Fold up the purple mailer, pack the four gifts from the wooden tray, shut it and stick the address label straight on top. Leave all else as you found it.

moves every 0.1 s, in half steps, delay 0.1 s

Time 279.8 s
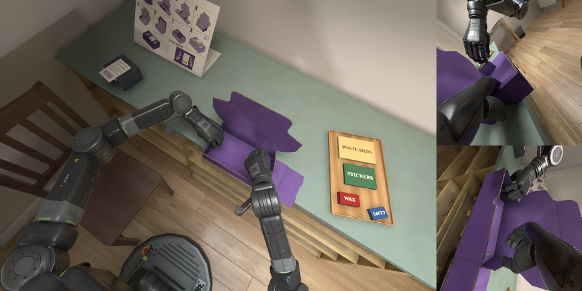C566 R546680308553576538446495584025t515526624i521566625m504567625r488567621l473570609e559683208 L501697336517598501420513558004t515457623i521438625m504438624r488438621l472438609e410656312

R466480480512516524500
R462488481515520529500
R459490482514520531500
R457492482514520531500
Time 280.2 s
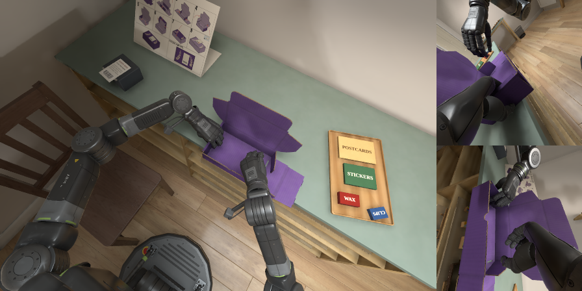C566 R539676304544580540458479588025t515527624i521566625m504567625r488567621l472570609e556686208 L501697336518598501420513558004t515457623i521438625m504438624r488438621l472438609e410656312

R455492481516520532500
R458492480516520532500
R458494480516520532500 Lt505479490r499501500
R457496484517520530500
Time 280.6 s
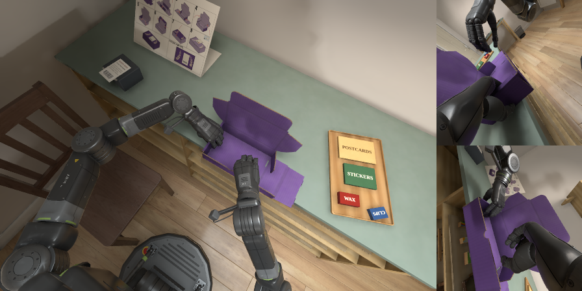C566 R530675301531584543477462590025t515527624i521566625m504567625r488567621l472570609e550694207 L501697336518598501420514558004t515457623i521438625m504438624r488438621l472438609e410656312

R454502487518520526500
R448510492523522521500
R445518497527522514500e445548480
R441522502530522511500e459538476
